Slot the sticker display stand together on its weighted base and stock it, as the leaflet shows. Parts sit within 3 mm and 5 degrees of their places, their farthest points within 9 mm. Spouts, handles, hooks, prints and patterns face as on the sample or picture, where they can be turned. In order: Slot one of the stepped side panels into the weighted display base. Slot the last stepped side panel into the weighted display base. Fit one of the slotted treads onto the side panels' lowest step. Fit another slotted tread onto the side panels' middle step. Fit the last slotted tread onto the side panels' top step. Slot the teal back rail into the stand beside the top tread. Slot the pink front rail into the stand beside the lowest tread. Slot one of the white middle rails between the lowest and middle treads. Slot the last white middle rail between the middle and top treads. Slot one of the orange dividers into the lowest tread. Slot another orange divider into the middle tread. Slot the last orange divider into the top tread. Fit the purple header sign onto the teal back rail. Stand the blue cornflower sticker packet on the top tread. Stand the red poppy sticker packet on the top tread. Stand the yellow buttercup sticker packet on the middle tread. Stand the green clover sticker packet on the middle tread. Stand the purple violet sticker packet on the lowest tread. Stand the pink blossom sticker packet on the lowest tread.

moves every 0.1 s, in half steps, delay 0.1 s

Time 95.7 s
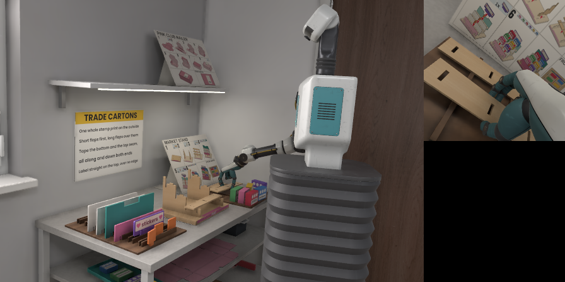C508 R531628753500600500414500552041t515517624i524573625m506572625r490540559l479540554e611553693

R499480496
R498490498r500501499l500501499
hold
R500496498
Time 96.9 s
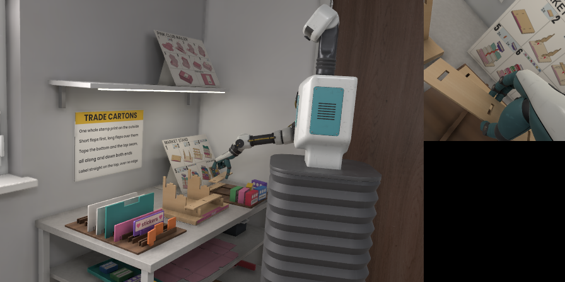C508 R520613746500600501404500527041t515516624i524573625m506572625r490542556l478542551e611545699

R442430449500464500500
R443424443500468500500
R445422435500472500500
R450428430500480500500
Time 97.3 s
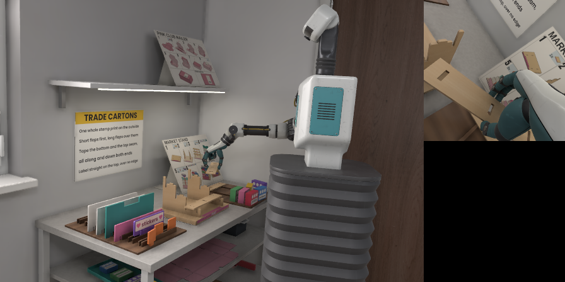C508 R508599735500600501400500503041t515516624i524573625m506572625r490542556l478542551e605543701

R451434424500486500500
R452452414
R455468402498502500500
R462486396498512500500
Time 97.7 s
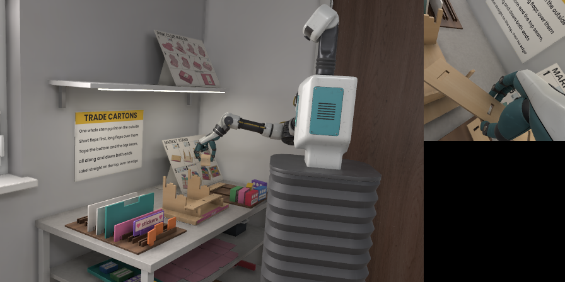C508 R499588721500600501400500494041t515516624i524573625m506572625r490542556l478542551e599547699

R467496392500520500500
R472504393500526500500
R478504396500532500500
R487502404502536500500
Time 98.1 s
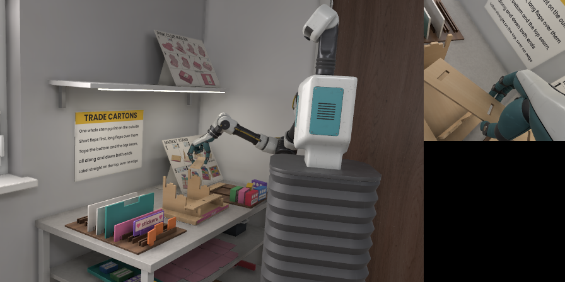C508 R492587697500600500400500510041t515516624i524573625m506572625r490542556l478542551e591564684

R492504411502538500500
R493514415500536500500
R493528424500534500500
R496546444500524498500
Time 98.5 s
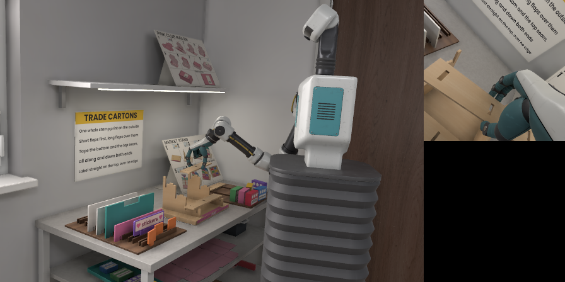C508 R490590679499600500406499535041t515516624i524573625m506572625r490542556l478542551e581580656

R500560465502514498500
R501566486
R501564496500502500500
R500554498
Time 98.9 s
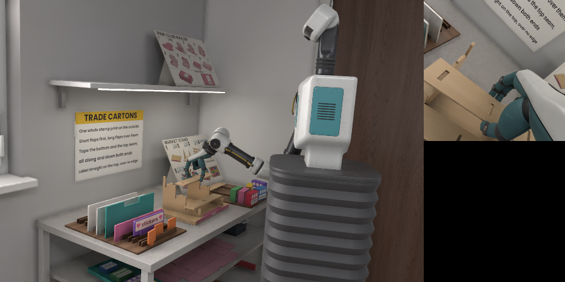C508 R490601673500600501410500544041t516516624i524573625m506572625r490542556l478542551e581584638

R500538498
R501520496
hold
hold
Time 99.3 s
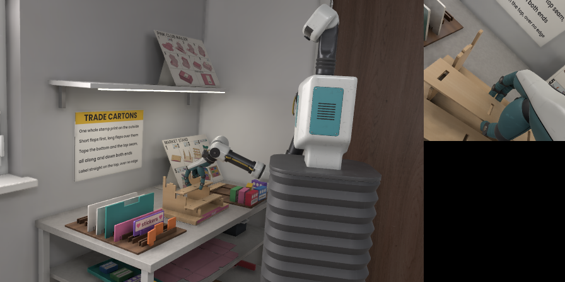C508 R490610673500600501410500544041t516516624i524573625m506572625r490542556l478542551e584585637

hold
R498502500
R496506499502500502500t503521496r500501500
R496506499
R500504498
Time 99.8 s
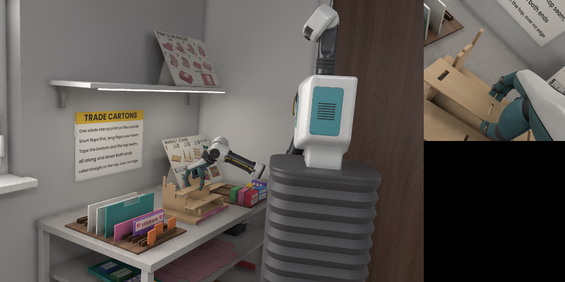C508 R489611673500600501410499544041t516516624i524573625m506572625r490543556l478542551e584585637

R500502498
R500502498
hold
R499498496
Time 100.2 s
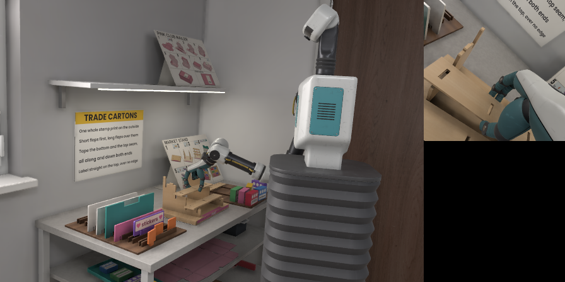C508 R489612673499600501410499544041t517516624i524573625m506571625r490543556l478542551e584585637

hold
R499498494
R499500496t500522496
hold
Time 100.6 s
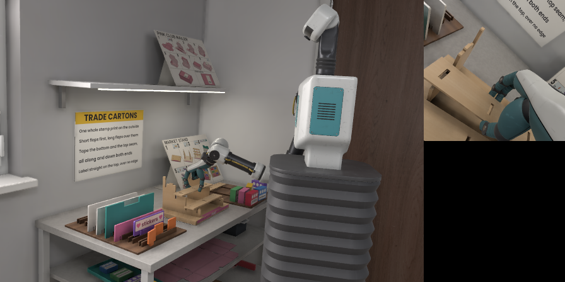C508 R489612672499600501410499544041t517516624i524573625m506571625r490543556l478542551e584585636

hold
R500500500500498500500
R502498502500494500500
R502498502
R500498500
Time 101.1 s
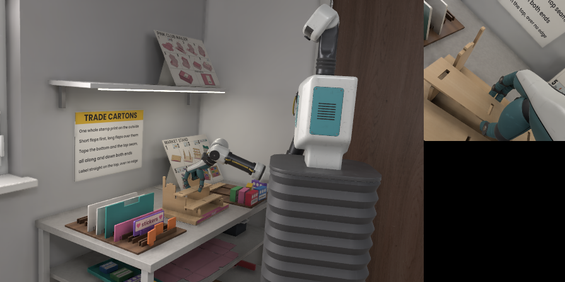C508 R489613673499600501410499543041t516516624i524573625m506571625r490543556l478542551e584585637

hold
hold
R502502502t500523495m499489497
R503506505t500524495i499489498
R503510505
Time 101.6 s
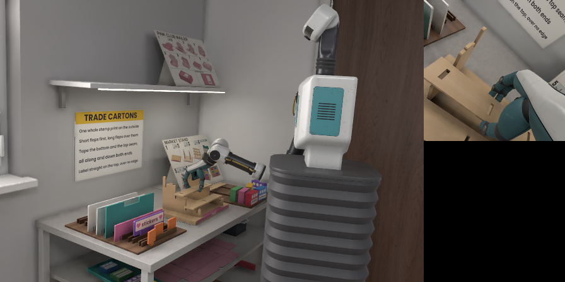C508 R489613673499600501409499542040t517516624i524573625m506571625r490543556l478542551e584585638

R502512502m500489496
R502512500
R500506498
R500502498
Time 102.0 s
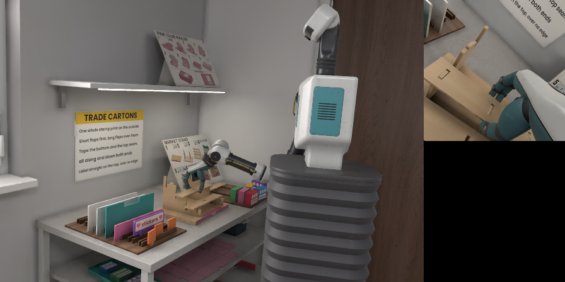C508 R489614674499600501409498542040t516516624i524572625m506571625r490543556l478542551e585585638

R500498498
hold
R500498498
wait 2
Rt499513498i499494499m500494498
Rt501500500i500499500m500499500
Rt500498500i500502500m500502500
Rt500496500i500504500m500504500
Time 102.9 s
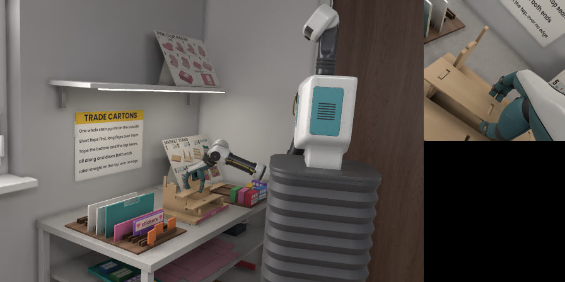C508 R489614674499600501409499542042t516515624i524573626m506572625r490543556l478542551e585585638

Rt499495500i500509500m500509500r500499502l500499501
Ri500507500m500508500r500497504l501498505
Rt499500500i500504500r500499505l501499504
Rt499502500r500499503l501498504
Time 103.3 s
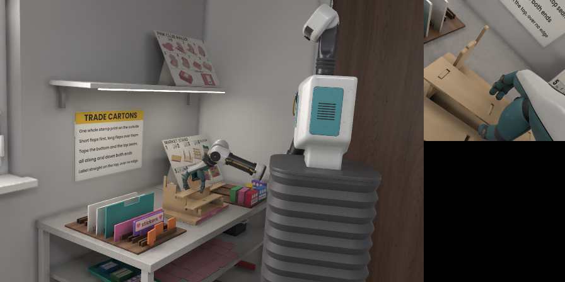C508 R489614674499600501409499542053t516511625i524580626m506578625r490542557l478541551e585585638

Rr500500502l501499504
Rr500500502l500500504
Rr500500502
Rr500500502l500500502
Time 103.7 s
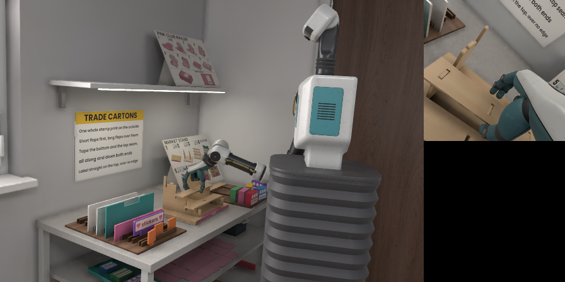C508 R489614674499600501409499542055t515512624i524582626m506581625r490541562l479539558e585585638

Rr500500502
Rr500500502
hold
R500488498r500499501
R500474498
R500454500
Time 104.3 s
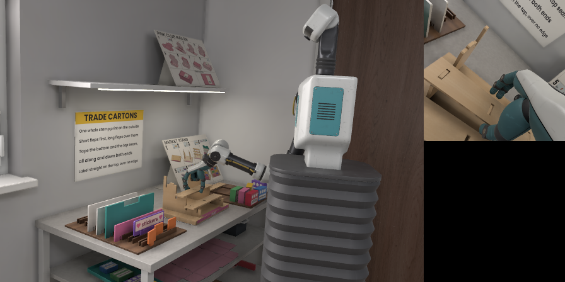C508 R489613673499600501409499542054t515512624i524582626m506581625r490541565l478539560e585585638

R500438498
R503426509
R508424526
R515430553
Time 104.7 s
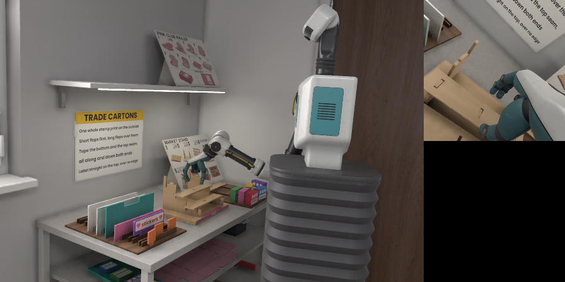C508 R489602674499600501409498542054t515512625i524582626m506581625r490540566l478539560e582584641

R520440579500502500500
R525452596500504500500
R527462600
R528478603500504500500
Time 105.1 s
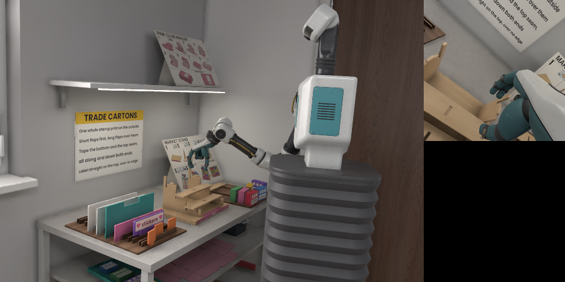C508 R493590689499600501410499543054t515512624i524582626m506581625r490540566l478539560e585578663

R526500602
R527522600500504500500
R525538596
R524550592500504500500
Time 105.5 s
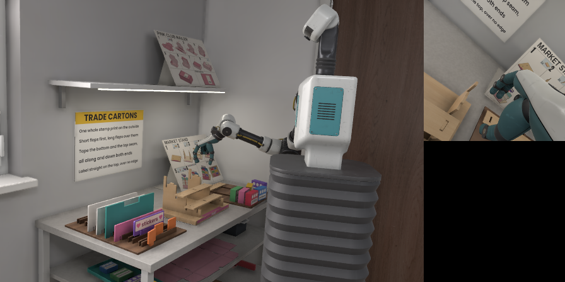C508 R498589709499600501411499545054t515512625i524582626m506581625r490540566l478539560e597563685

R523556589
R523558589
R525558588502502500500
R525556588502504500500
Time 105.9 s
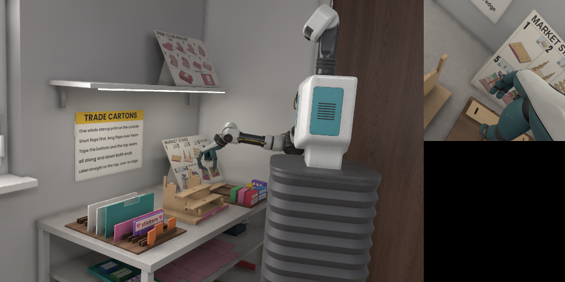C508 R503602731500600500411500547054t515512625i524582626m506581625r490540566l478539560e600557691

R523556587
R521558585502504502500
R520558581
R516556560500502500500
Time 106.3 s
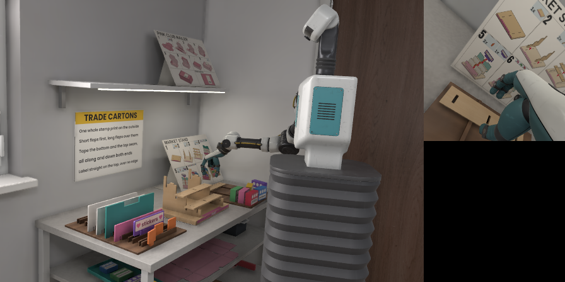C508 R508614750499600501413499549054t515512625i524582626m506581625r490540566l478539560e594557691

R507544530
R503530505
R501510496
hold
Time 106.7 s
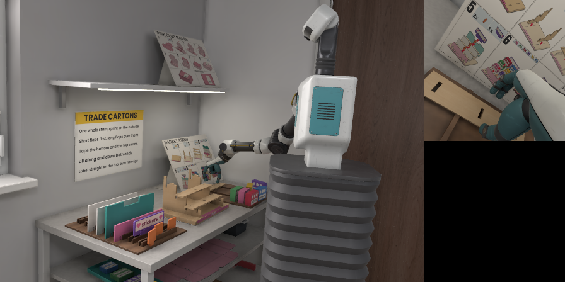C508 R510625759499600500413499550054t515512624i524582626m506581625r490540566l478539560e584557689

hold
hold
R503506496
R503518494
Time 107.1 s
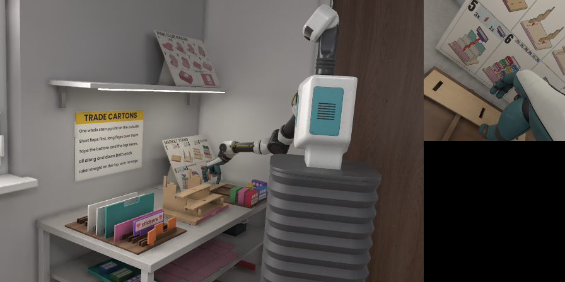C508 R510625759499600500413499549054t515512624i524582626m506581625r490540566l478539560e584557689

R503528494
R503530494
R501524494
R501514496
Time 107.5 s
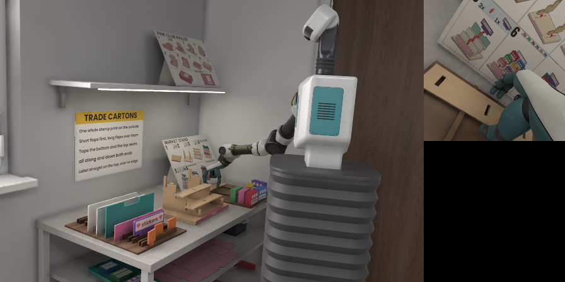C508 R510631759499600500413499550054t515512624i524582626m506581625r490540566l478539560e580558687

hold
R501498496
hold
Rt500505500i500495500m500495500
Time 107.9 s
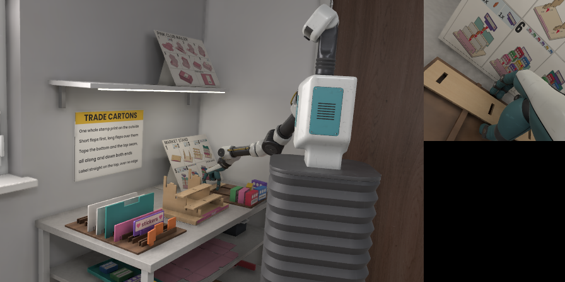C508 R510634759499600500413499549054t515512624i524582626m506581625r490540566l478539560e577558687

hold
R503496496t500505500i500495500m500495500
Rt500504500i500494500m500495500
Rt500504500i500494500m500495500
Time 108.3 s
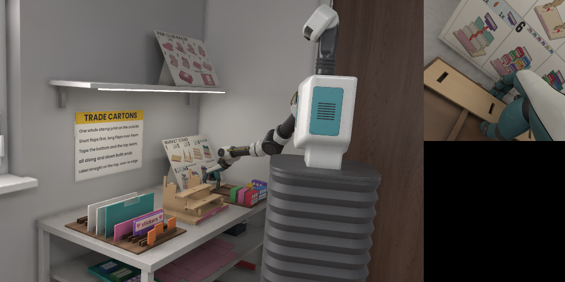C508 R510634759499600500413499549046t515516625i524577626m506577625r490540566l478539560e577558687

Rt500503500i500498500m500499500
Rt501511498i499496499m500497499r500500498l501500498
Rt501519496i499493498m500494498r500500497
Rt501521496i499491498m500492498r500500497l501501497
Rt501521496i499488498m500489497r500500497
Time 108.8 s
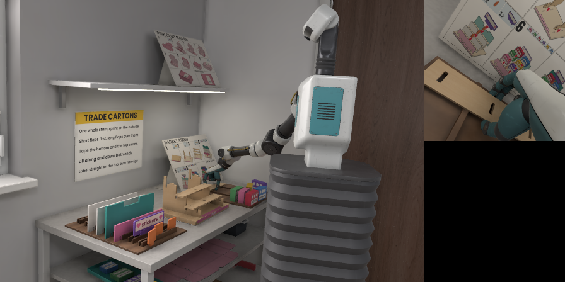C508 R510634759499600500413499549042t515518624i524575626m506575625r490540564l479539559e577558687

Rr500500497l501500497
Rr500500497l500500498
Rr500500497l500500498
Rm499490497r500501497l500500498
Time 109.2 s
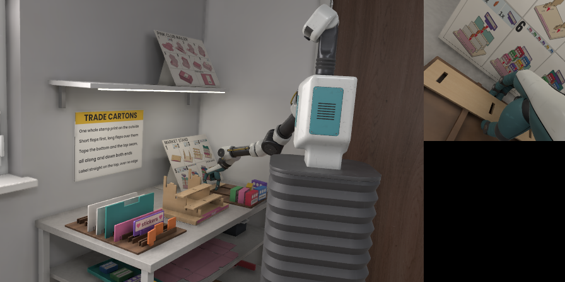C508 R510634759499600500413499549041t515518624i524574626m507574625r490540560l479539555e577558687

hold
Rt502521495r500501498l500501498
R503490496
R503482496
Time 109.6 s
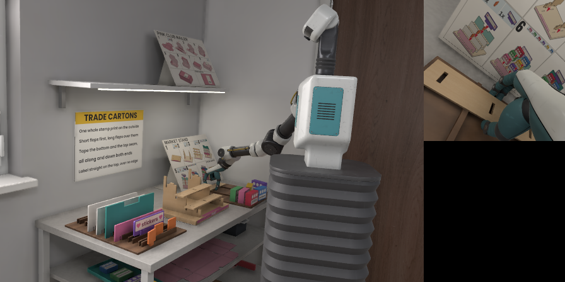C508 R510634759499600500413499549040t515518624i524574626m506574625r490541557l478540552e577558687

R503472496r500502499l500501499
R503464494
R503460496
R501462496
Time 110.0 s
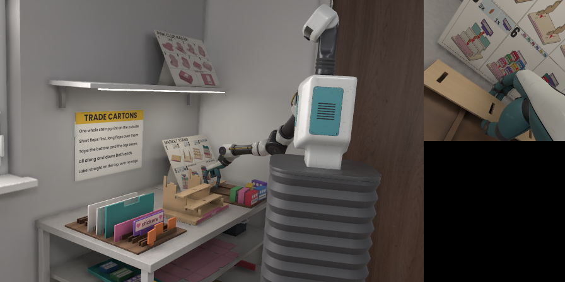C508 R510629759499600501413499549040t515518624i524574626m506574625r490543556l478541551e581558688

R501472496500502500500
hold
hold
hold
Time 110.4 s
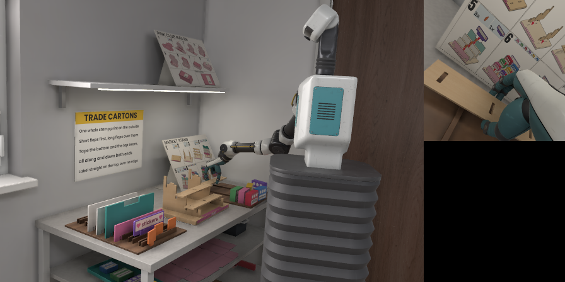C508 R511625759499600501414499550040t515518624i524574626m506574625r490543556l478541551e585558689

R501478496
R501460496
R501438496
R499426492
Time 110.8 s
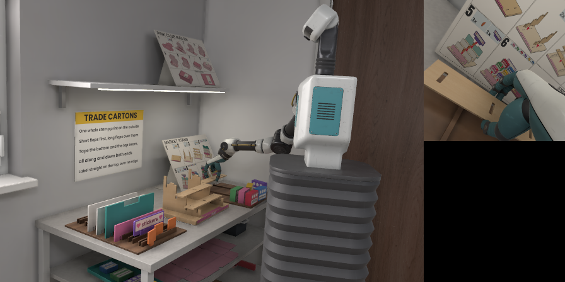C508 R510622759499600501414499550040t515518624i524574626m506574625r490543556l478541551e587557690

R496416479
R490416466
R479420445
R472426428
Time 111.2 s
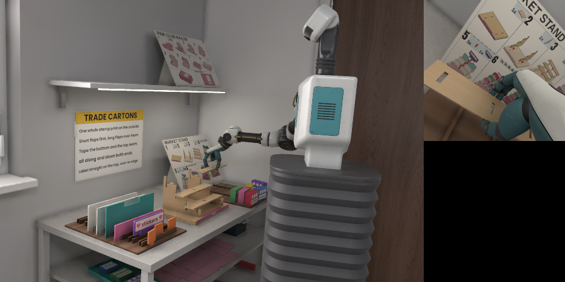C508 R509606755499600501414499550040t515518624i524574626m506574625r490543556l478541551e596552695

R467432413
R464438408
R460450403
R459460401498498500500
